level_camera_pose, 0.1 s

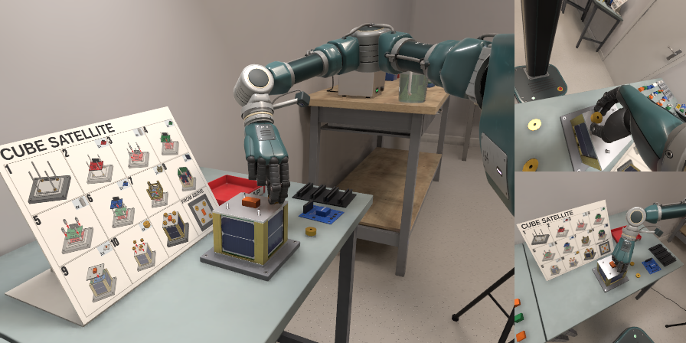R 30 295 760, 0 100 1, 23 1 -97, 23, tips 16 28 124, 24 66 125, 6 65 125, -9 41 58, -21 40 53. Base. Camera 420, 0 31 95, 100 1 0
R507574440500600501523501403023t500500500i500500500m500500500r500500500l500500500 B500500500

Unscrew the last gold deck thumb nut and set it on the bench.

R508574440499600500484500401022t500501500i500499500m500500499r499500505l500499504
